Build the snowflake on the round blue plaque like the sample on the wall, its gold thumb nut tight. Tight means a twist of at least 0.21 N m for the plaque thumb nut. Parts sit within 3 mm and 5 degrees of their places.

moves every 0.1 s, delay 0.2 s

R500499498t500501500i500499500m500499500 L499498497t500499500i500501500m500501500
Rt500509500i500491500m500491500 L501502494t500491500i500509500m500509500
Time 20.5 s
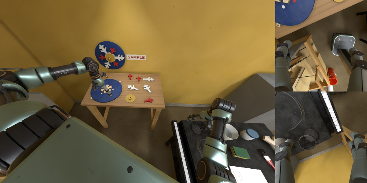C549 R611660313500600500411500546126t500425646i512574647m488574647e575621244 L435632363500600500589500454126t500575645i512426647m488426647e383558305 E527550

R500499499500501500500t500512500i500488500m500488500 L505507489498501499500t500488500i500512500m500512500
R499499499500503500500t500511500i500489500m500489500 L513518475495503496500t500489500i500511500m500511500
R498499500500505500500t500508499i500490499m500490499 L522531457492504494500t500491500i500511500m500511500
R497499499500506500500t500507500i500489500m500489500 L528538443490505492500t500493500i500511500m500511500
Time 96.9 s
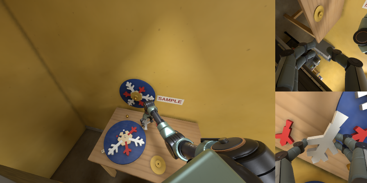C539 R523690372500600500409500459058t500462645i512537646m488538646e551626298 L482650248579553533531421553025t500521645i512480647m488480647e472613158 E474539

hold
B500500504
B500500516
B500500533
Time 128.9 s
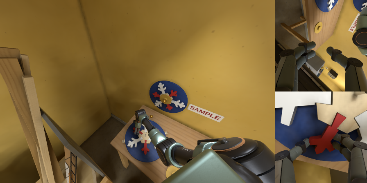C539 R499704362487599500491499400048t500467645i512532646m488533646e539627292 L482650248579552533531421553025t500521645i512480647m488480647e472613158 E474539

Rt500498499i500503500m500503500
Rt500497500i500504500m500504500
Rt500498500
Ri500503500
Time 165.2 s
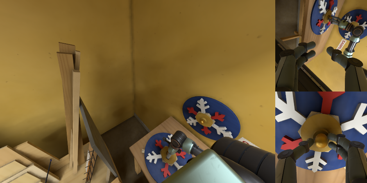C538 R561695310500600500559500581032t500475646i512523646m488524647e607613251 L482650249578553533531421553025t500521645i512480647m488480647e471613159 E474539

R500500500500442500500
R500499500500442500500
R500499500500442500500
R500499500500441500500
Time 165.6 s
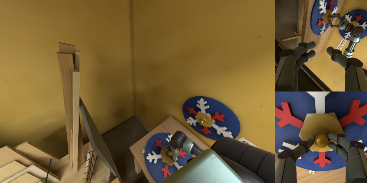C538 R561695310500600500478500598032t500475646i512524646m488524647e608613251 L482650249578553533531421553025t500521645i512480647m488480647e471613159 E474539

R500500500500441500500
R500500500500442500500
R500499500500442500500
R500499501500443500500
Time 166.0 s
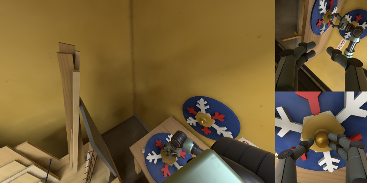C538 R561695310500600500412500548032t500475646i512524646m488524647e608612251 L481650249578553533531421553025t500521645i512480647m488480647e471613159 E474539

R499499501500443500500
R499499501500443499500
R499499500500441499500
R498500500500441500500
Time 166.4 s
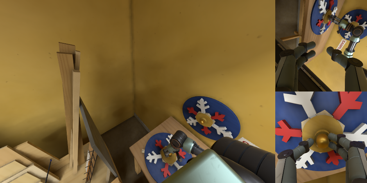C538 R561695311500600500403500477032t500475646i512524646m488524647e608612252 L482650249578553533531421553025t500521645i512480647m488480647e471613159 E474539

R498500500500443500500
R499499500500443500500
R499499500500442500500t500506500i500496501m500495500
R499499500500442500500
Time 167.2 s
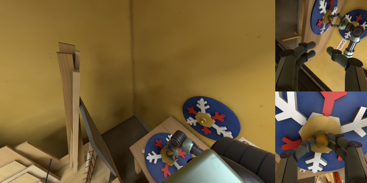C538 R561695311500600500533500406025t500479646i512521647m488521647e607613251 L481650249578553533531421553025t500521645i512480647m488480647e471613159 E474539

Rt500512495i500494497m500493497
R500500500500511500500t500509497i500496498m500495498
R500499500500533500500t500509497i500495499m500494498
R500499499500550500500m500493498
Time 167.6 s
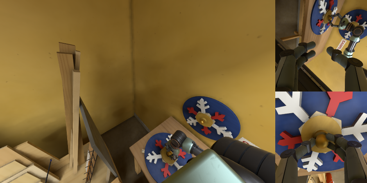C538 R561695311500600500546500411021t500480645i512518646m488519646e607613251 L482650249578553533531421553025t500521645i512480647m488480647e471613159 E474539

R500499499500556500500
R500499499500558500500
R500499499500558500500
R500499500500557500500
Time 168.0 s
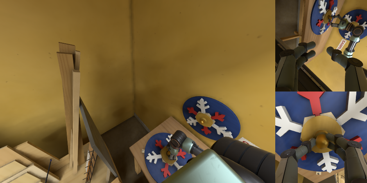C538 R561695311500600500485500401021t500481645i512518646m488520646e607613251 L481650249578553533531421553025t500521645i512480647m488480647e471613159 E474539

R500500500500557500500
R500500499501557500500
R499499499501559500500t500509497i500493498m500492498
R499499500500558500500t500511496i500492497m500490497
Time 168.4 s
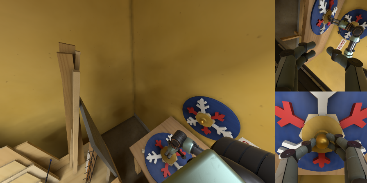C538 R561695311500600500416500445021t500481645i512519647m488520646e608613252 L482650249578553533531421553025t500521645i512480647m488480647e471613159 E474539

R499500500499558500500t500508497i500494498m500493498
R500500500500559500500t500510497i500493498m500492498
R500499500500557500500t500511496i500492497m500491497
R500499500500558500500t500512496m500490497
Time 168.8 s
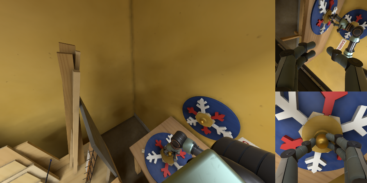C538 R561695310500600500404500528021t500481645i512518646m488520646e608613251 L481650249578553533531421553025t500521645i512480647m488480647e471613159 E474539

R500500500500558500500
R500500500500559500500
R500499500500558500500
R500499500500558500500
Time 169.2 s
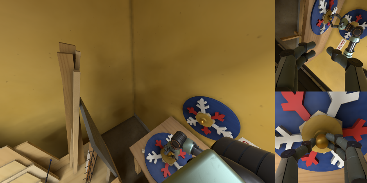C538 R561695310500600500457500590021t500481645i512518646m488519646e608613251 L482650249579553533531421553025t500521645i512480647m488480647e471613159 E474539

R500500501500558500500
R500500500500557500500
R500499500500557500500
R500499500499558500500
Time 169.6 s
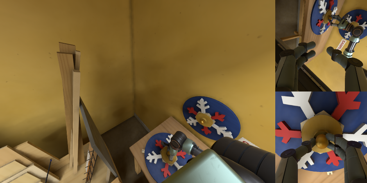C538 R560695310500600501530500595021t500481645i512518646m488519646e607613250 L482650249579553533531421553025t500521645i512480647m488480647e471613159 E474539

R500500500499558500500
R500499500500558500500
R500499500500557500500
R500500500500559500500t500511496i500494498m500492497
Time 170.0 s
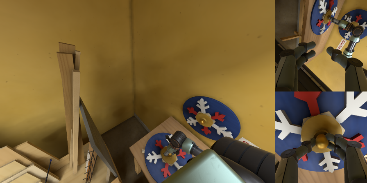C539 R560695310500600500595500530021t500481645i512518646m488519646e607614250 L482650248578553533531421553025t500521645i512480647m488480647e471613158 E474539

R500499500500552500500t500508497i500495499m500494498
R500499500500531500500t500502500i500499500m500498500
R500499499500504500500t500499500i500501500m500501500
R500499499500476499500t500498500i500502500m500502500
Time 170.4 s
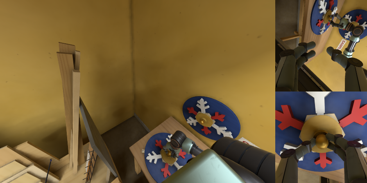C538 R560695311500600500587500451021t500481645i512518646m488519646e607614251 L482650249578553533531421553025t500521645i512480647m488480647e471613159 E474539

R499500499500455499500t500497500i500504500m500504500
R499500499500446500500t500497500i500504500m500504500
R499499499500444500500
R500499499500445500500t500498500m500501500
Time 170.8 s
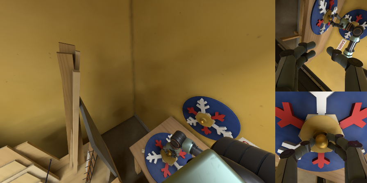C538 R560695311500600500596500474026t500478646i512520646m488521646e606614251 L482650249578553533531421553025t500521645i512480647m488480647e471613159 E474539

R500499499500446500500i500501500
R500500499500446500500i500501500
R500499499500445500500
R500499499500446500500
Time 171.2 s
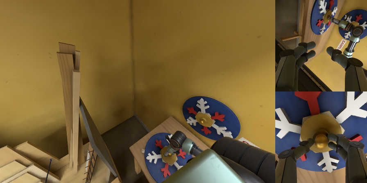C538 R560695310500600500586500551031t500475646i512523646m488524647e607613251 L482650249578553533531421553025t500521645i512480647m488480647e471613159 E474539

R500499500500444500500
R500500500500446500500
R500500500500445500500
R500499500500445499500
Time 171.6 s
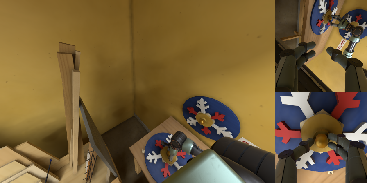C538 R561695310500600500522500597032t500475646i512524646m488524647e607613251 L482650249578553533531421553025t500521645i512480647m488480647e471613159 E474539

R500499500500444499500
R500499500500444500500
R500499500500445500500t500506499i500495500m500495500
R500500500500445500500
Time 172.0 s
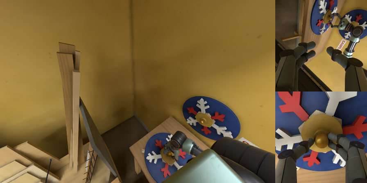C538 R561695310500600500445500583032t500475646i512524646m488524647e607613251 L481650249578553533531421553025t500521645i512480647m488480647e471613159 E474539

R500500500500450500500t500506499m500495500
R500499500500470500500t500502500i500500501m500499500
Rt500504499i500496499m500497499
R499499499500498500500t500508497i500492497m500493497
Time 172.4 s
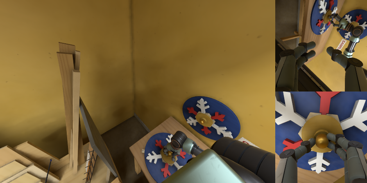C538 R561695311500600500402500520024t500479645i512521647m488520647e608613251 L482650249578553533531421553025t500521645i512480647m488480647e471613159 E474539

Rt500511496i500490496m500491497
hold
R500499500t500511496i500491497m500491497
hold
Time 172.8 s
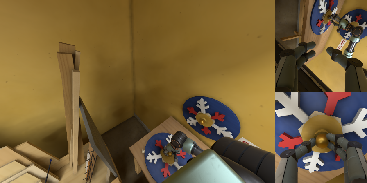C539 R561695310500600500401500511021t500481645i512519646m488519646e608612251 L481650249578553533531421553025t500521645i512480647m488480647e471613158 E474539

R499499499500514499500t500518492i500485495m500485495
R499499499500535499500t500525488i500480492m500479492
R499498499500548500500
R499498499500553500500t500525488i500480492
R499499499500554500500
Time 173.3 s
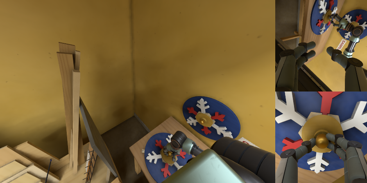C538 R561696310500600500406500533020t500482645i512519646m488519646e607613251 L482650249578553533531421553025t500521645i512480647m488480647e471613159 E474539

R499498499500553500500
R499498500500553500500
R499499500500553500500
R499498500501554500500
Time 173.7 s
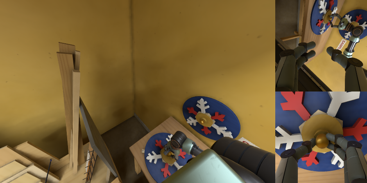C538 R561695310500600500457500590019t500482645i512519646m488518646e607613251 L482650249578553533531421553025t500521645i512480647m488480647e471613159 E474539

R499498500501553500500
R499498501500551500500
R499498501500544500500
R499498501500539500500
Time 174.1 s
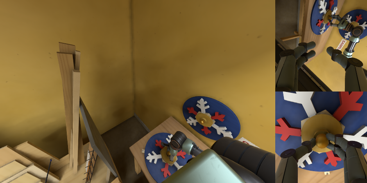C538 R561696310500600500534500594019t500482645i512518646m488518646e607613250 L482650249578553533531421553025t500521645i512480647m488480647e471613159 E474539

R500498501500532500500
R500498501500525500500
R500498501501518500500
R500498501501512500500
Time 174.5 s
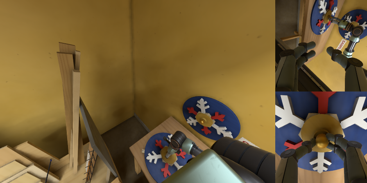C538 R560696310500600500579500561019t500482645i512518646m488518646e607614250 L482650249578553533531421553025t500521645i512480647m488480647e471613159 E474539

hold
hold
R500499500
hold
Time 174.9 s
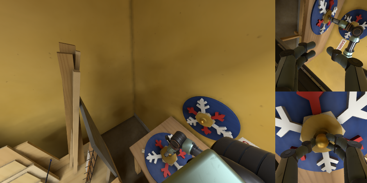C538 R560696310500600500589500546019t500482645i512518646m488518646e607613250 L482650249578553533531421553025t500521645i512480647m488480647e471613159 E474539

R500499500
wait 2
R500499501500507500500
R500498501499513500500
R500498501499511500500
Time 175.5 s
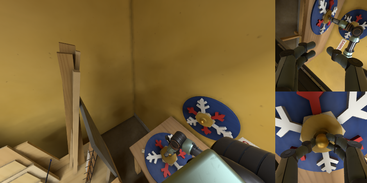C538 R560696310500600501589500545019t500482645i512518646m488518646e607614250 L482650249578553533531421553025t500521645i512480647m488480647e471613159 E474539

hold
hold
R500499500500500500500
hold
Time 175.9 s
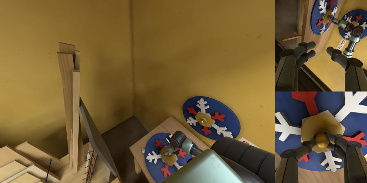C538 R560696310500600499594500534019t500482645i512518646m488518646e607614251 L482650249578553533531421553025t500521645i512480647m488480647e471613159 E474539

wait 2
Rt500522490i500483494m500483494
R500498501t500510497i500493498m500493498
Rt500499500i500501500m500501500
R500497501t500498500i500502500m500502500
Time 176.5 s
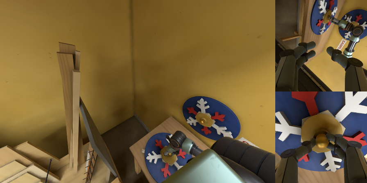C538 R560696310500600499594500535019t500482645i512518646m488518646e607614251 L482650249578553533531421553025t500521645i512480647m488480647e471613159 E474539

R500492500t500498500i500503500m500503500
R500485499t500502499i500500499m500499499
R500476496501498500500t500499499i500503500m500502500
R500469489501494500500t500489500i500511500m500511500
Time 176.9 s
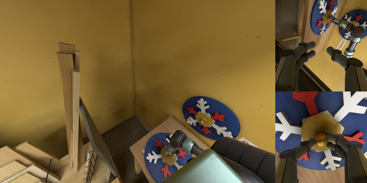C538 R560693310500600499594500534026t500478646i512521646m488521646e608613252 L482650249578553533531421553025t500521645i512480647m488480647e471613159 E474539

R502466474500486499500t500482501i500517501m500517501
R503468459499478499500m500515500
R502476451499474500500t500491500m500510500
R501486453499475501500
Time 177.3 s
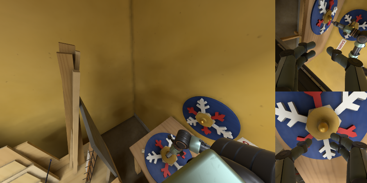C539 R561681303501600500588499548047t500467646i512532647m488531647e619600257 L481650249579553533531421553025t500521645i512480647m488480647e471613158 E474539

R501493467500481501500
R500497483500490500500t500499500i500501500
hold
hold
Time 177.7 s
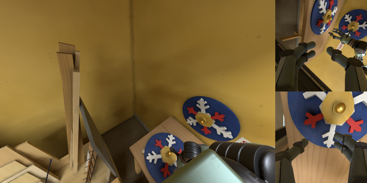C538 R562675287500600501569500573059t500461646i512537647m488538647e628582260 L481650249578553533531421553025t500521645i512480647m488480647e471613159 E474539

hold
R500500500
hold
hold
